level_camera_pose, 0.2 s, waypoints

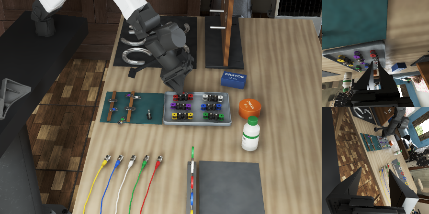R -362 809 1118, 78 52 35, 63 -61 -49, 75. L 56 962 1339, 61 79 -5, 12 -3 99, 13. Camera 1004, 0 61 79, 100 0 0
R409702530578552535563439451075 L514741585561579495512497599013

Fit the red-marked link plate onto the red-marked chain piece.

L514741585561579495512497599011
